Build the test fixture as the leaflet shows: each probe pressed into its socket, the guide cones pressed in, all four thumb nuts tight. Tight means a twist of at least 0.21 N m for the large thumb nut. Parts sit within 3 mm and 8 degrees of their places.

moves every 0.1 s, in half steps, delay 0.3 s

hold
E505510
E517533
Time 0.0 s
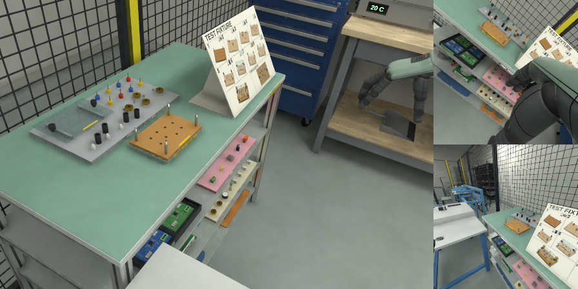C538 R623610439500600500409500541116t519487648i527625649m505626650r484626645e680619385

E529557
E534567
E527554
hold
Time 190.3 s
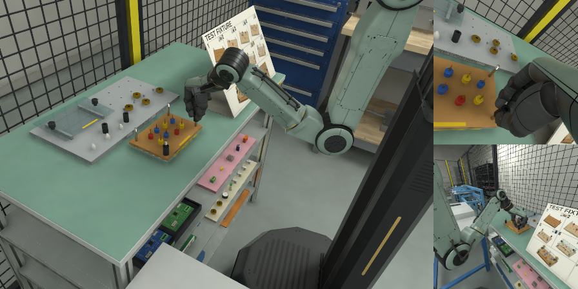C538 R496650476499600505445495583007t520542648i531566650m508570649r487551567e592634441

hold
hold
Rt500509497i499495498m500495498
Rt500503499i500498499m500498499
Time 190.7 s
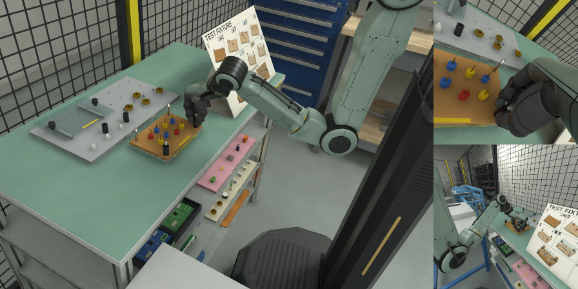C538 R496654476498600506445495583007t519542648i531566650m508569649r487551567e595634441

Rt500499500i500501500m500501500
hold
Ri500501500m500501500
Rt500499500i500501500m500501500
Rt500497500i500503500m500503500
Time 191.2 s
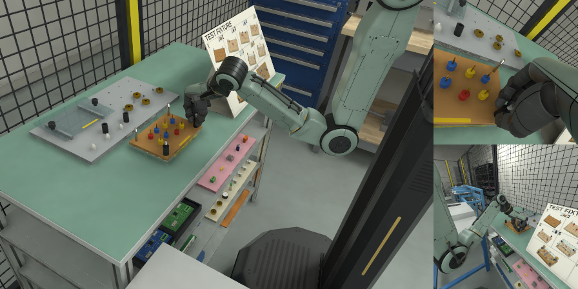C538 R496654476498600506445494583009t519541648i532567650m508571649r487551567e595634441

Rt500492500i500510500m500508500r500499504
Rt500491500i499512500m500510500r500498506
Rt500495500i499509500m500506500r500499506
Rr500499507
Rr500499506
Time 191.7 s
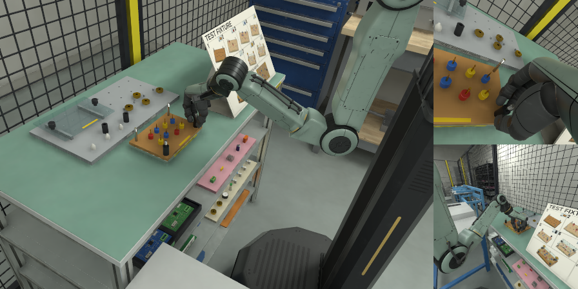C538 R496654476498600506445495583021t519535648i531574650m508577649r487551569e595634441

Rr500499505
hold
hold
R496480501
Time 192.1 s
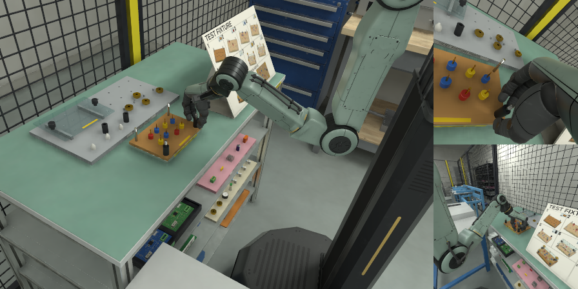C538 R496654476498600506445495583030t519532648i530580650m508581649r487549578e595634441

R486460501
R458452502
R430458505
R410470506
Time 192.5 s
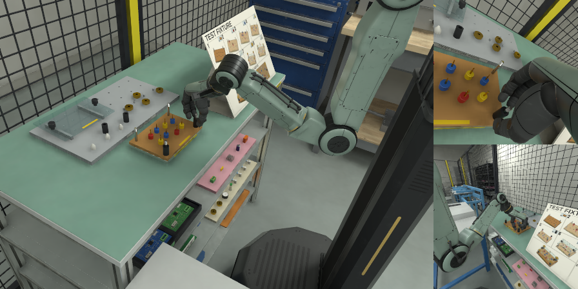C538 R495651476498600506445494583030t519532648i530580650m508581649r487548579e594634441

R399484506
R397492506500500502500
R397494504
R395496505499498504500
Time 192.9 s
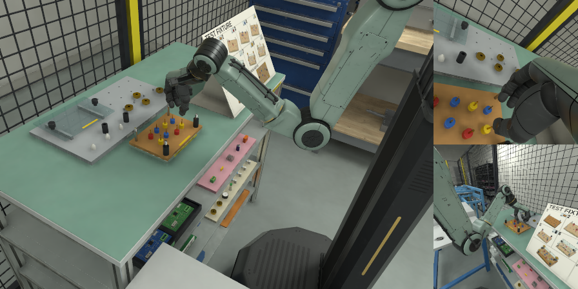C538 R479644477499600506445495583030t519532648i530580650m508581649r487548579e577632443

R397498506
R405502505
R419504504
R445510502
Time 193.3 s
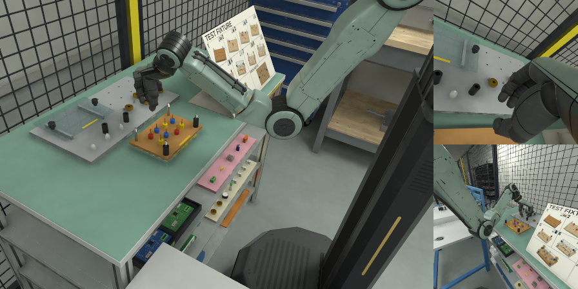C538 R456642479498600505445495583030t519532648i530580650m508581649r487548579e556625445

R470516501
R488512500
hold
hold
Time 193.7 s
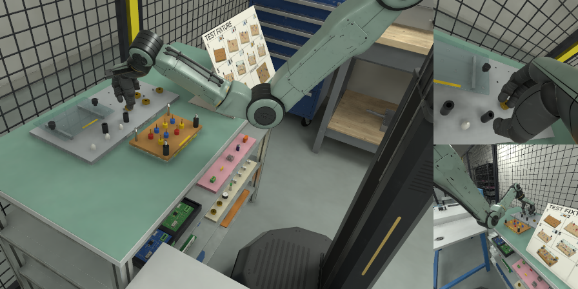C538 R440644479498600505445495583030t519532648i530580650m508581649r487548579e543618446

R502518500500500502500
R502532500
R502540500500500502500
R500538500
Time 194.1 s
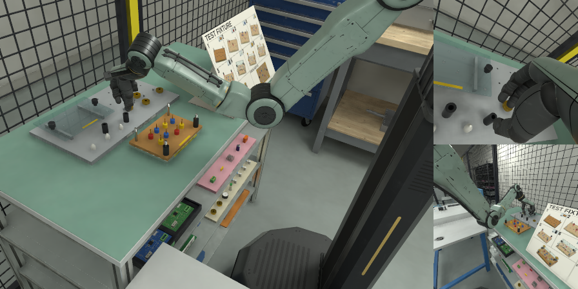C538 R439645480497600505445494583030t519532648i530580650m508581649r487548579e542618446

R500532500
R500522500
R500510500
hold
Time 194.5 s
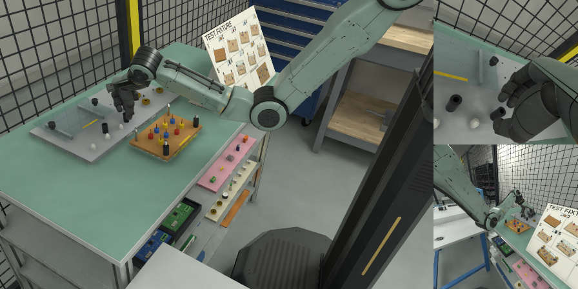C538 R440654480496600505445494583030t519532648i530580650m508581649r487548579e545620446

R500500500
Rt500502500i500497500m500498500
Rt500503500i500496500m500496500
Ri500496500
Rt500502500i500496500m500496500
Rt500502500i500496500m500496500
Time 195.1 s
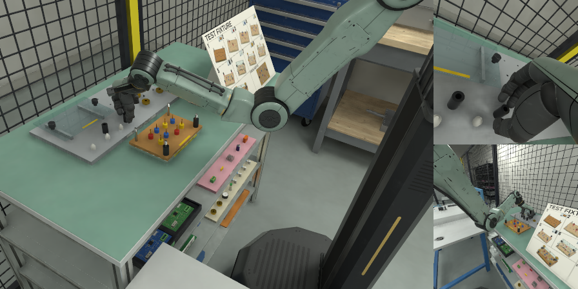C538 R439656480496600505445493583029t519533648i530580650m508580649r487548579e546620446

Rt500502500i500496500m500496500
Rt500503500i500496500m500496500
Ri500496500m500496500
Rt500503500i500495500m500496500
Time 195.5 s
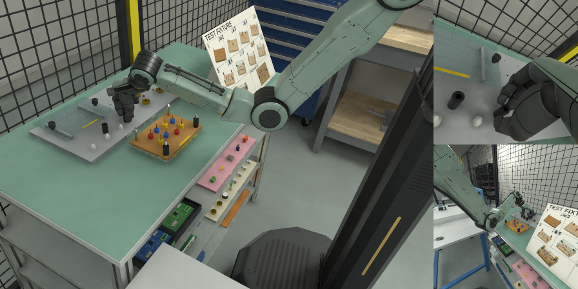C538 R439656480496600505445493583020t520536648i530574650m508575649r487548579e546620446

Rt500503500i500495500m500496500
Ri500495500m500496500
Rt500498501i500501500m500499501
Rt501505499i499498499m500499499
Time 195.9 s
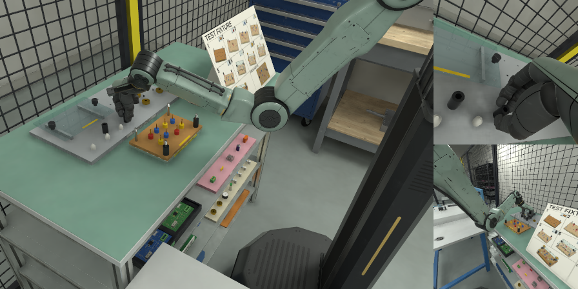C538 R439656480496600505445493583013t520538648i531569650m508570649r487548579e546620446

Rt501512497i499495498m500497498r500500497
Rt501514496i499494498m500496497r500500496
Rt501509497
Rt501509497i499493498m499495498r500500497
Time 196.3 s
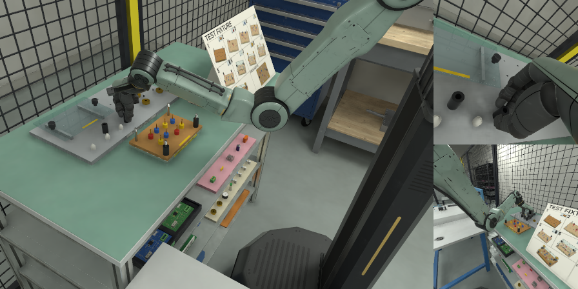C538 R439656480496600505445493583011t520538649i531568650m508568650r487548579e546620446

Rr500500497
Ri499494498r500500497
Rt502510498m500496499r500501497
Rr500501497
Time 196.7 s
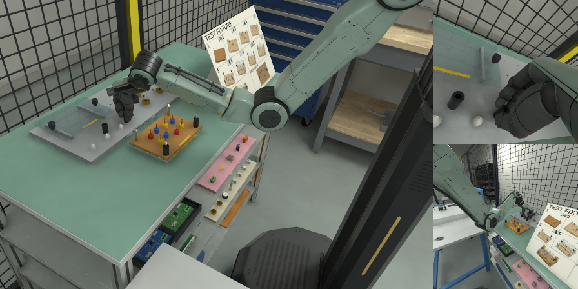C538 R439656480496600505445493583008t519541648i531567650m508568649r487549575e546620446

R506494501
R515482503500498500500r500501497
R528472509500494500500
R545466514500492500500
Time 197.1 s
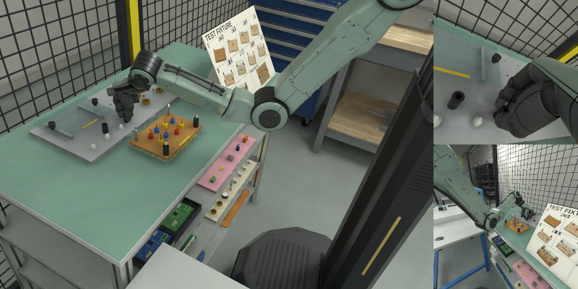C538 R439656480496600505445493583007t519541648i531566650m508567649r487549571e546620446

R562460519500490500500i498494498r500502499
R571456522500488500500t502512496i498493497m500495497
R573454523500486498500t503514495i498492497m500494497
R573456523500486498500
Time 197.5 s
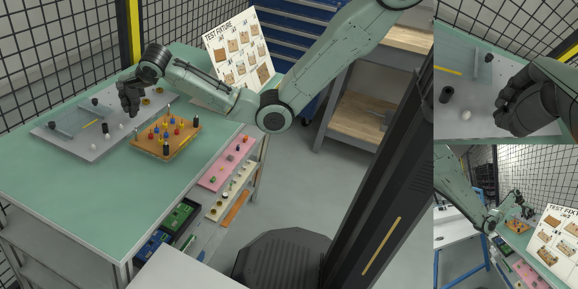C538 R446651481495600505442493581007t519541648i531566650m508567650r487550568e551623446

R569460522500488498500
R562466519500490498500
R547480514500492498500
R528498509
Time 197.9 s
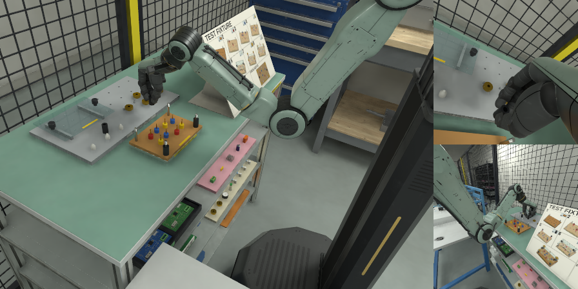C538 R460642486494600505435493575007t519541648i531566650m508567649r487552567e562627448

R513506506500498498500
hold
hold
hold
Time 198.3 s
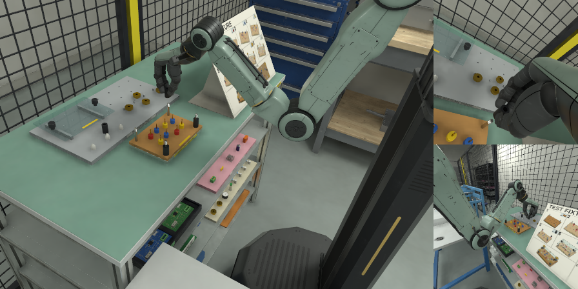C538 R472636489494600504429493570007t520541648i531566650m508567649r487552567e568629449

R500516500496500501500
R500530502494500503500
R500530502
R500520500
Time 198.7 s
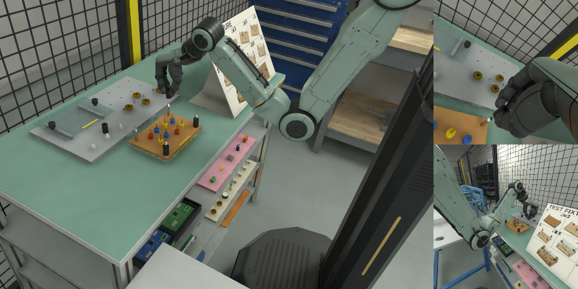C538 R473637489495600504429494570007t520541648i531566650m508567649r487552567e569630449

R500518500500500500500
R500520500
R500528500
R500536500
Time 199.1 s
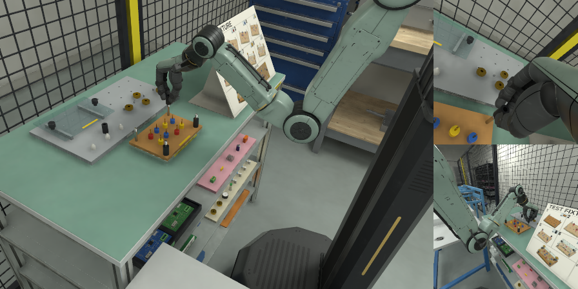C538 R473643490494600502429494570007t520541648i531566650m508567649r487552567e572630448

R500538500
R500532500
R502526500t502512497m499496499
R502518500
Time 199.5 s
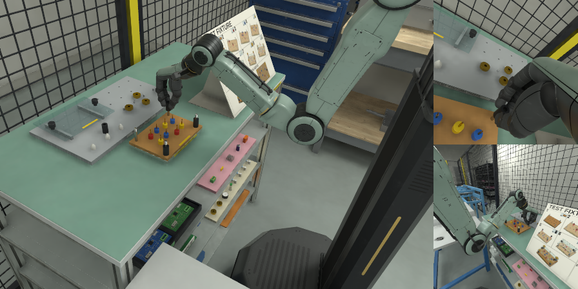C538 R473650490494600502429495570007t520541648i531566650m508567649r487552567e574631447

Rt502509498i498494498m500497499
hold
Rt502511497i498493498m500496498
Rt503513496i498492497m500495497
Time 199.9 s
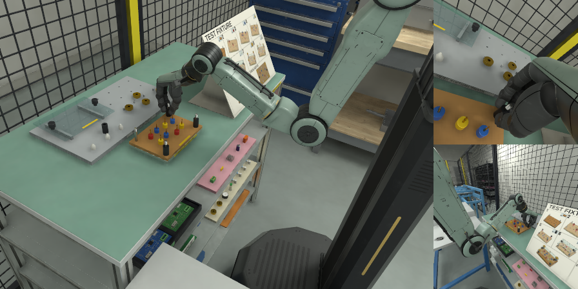C538 R473654490494600502429494570007t519541648i531566650m507567649r487552567e577632447

Rt502510497i499493498m500496498
Rt501503499i500498499m500499500
Rt500499500i500501500m500500501
Rm500501500
Rt500499500i499501500m500501500
Rt500499500i500501500m500502500
Rt500497500i500503500m500504500
Rt500493500i500509500m500510500r500498503
Rt500492500i500513499m500512500r500497507
Rt500495500i500508499m500508500r500497508
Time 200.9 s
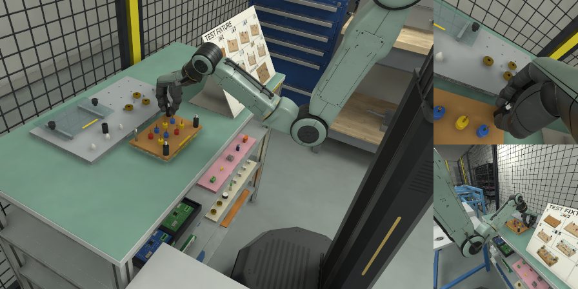C538 R473655490494600502429494570011t519539648i531569650m508569650r487552567e577632447

Rt500499500i500503500m500503500r500498507
Rr500499505
Rm500499500
Rr500500502
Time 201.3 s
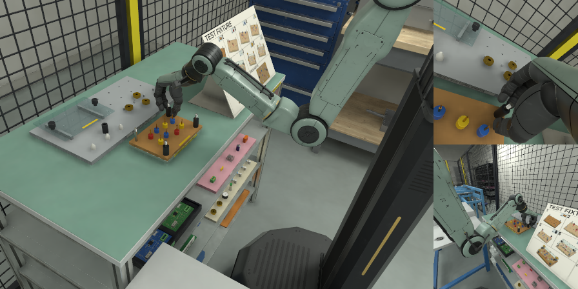C538 R473655490494600502429495570030t519531648i531580650m508581650r487549574e577632447

hold
hold
R496482499
R489464494500498500500
R466464480500496500500
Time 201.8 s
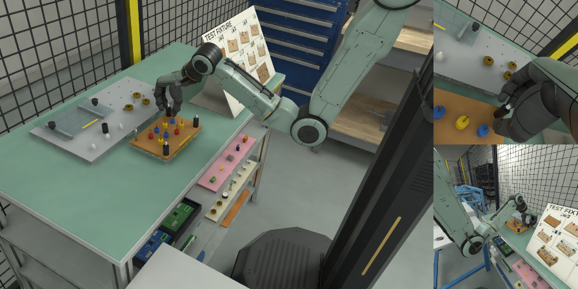C538 R473655490494600502429494570029t519532648i531580650m508580650r487548579e577632447

R439476464502492500500
R421484455502490498500
R416486452502488498500
R416486450502488500500
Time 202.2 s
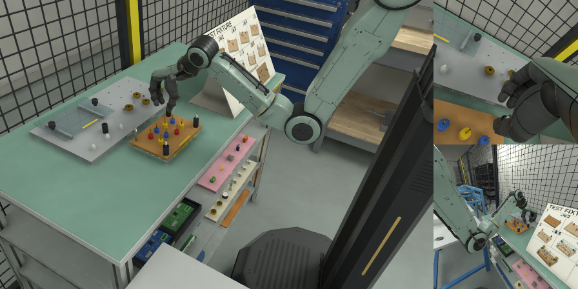C538 R467648487494600502427494568029t519532648i531580650m508580650r487548579e572631447

R416486450500488502500
R416486450500488502500
R416488452502490500500
R425490457502490500500
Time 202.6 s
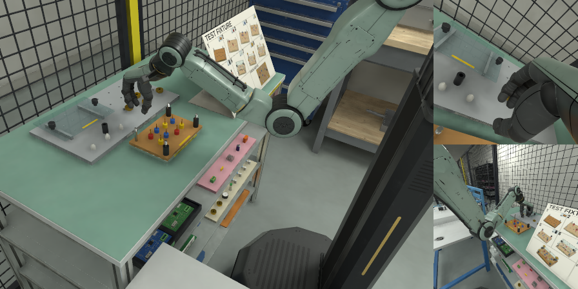C538 R449645476495600503422494562029t519532648i531580650m508580650r487548579e557626447

R436494463500492502500
R459506477500494502500
R482516489
R495514497
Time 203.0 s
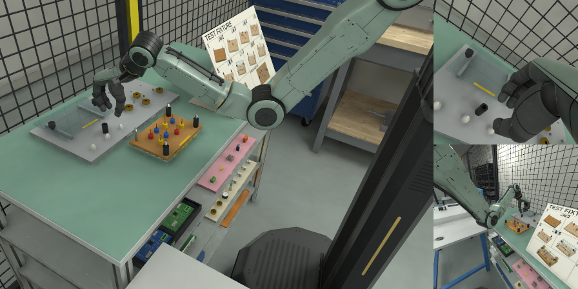C538 R431643465496600504417495555029t519532648i531580650m508580650r487548579e543619445

hold
hold
hold
R500516502
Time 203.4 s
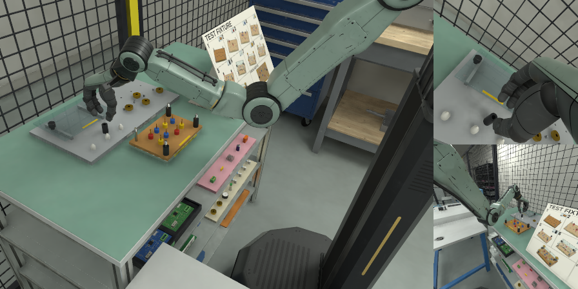C538 R427645463495600504416494554029t519532648i531580650m508580650r487548579e539616444

R503532504498500500500
R503538504
R500536502
R500530500
